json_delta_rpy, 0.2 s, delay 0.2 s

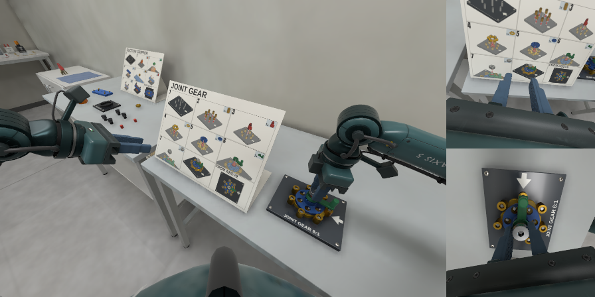R 375 -250 929, 0 -1 -100, -95 31 -1, 26. L 430 208 1044, 61 -55 -57, -67 -74 0, 32. Base. Camera 115 0 1295, 77 0 -64, 1 -100 0

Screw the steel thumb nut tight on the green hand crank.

{"right": {"position": {"x": 0.7, "y": 0.9, "z": 0.0}, "rotation": {"roll": 0.0, "pitch": 0.0, "yaw": 17.6}, "grip": 0.37}}
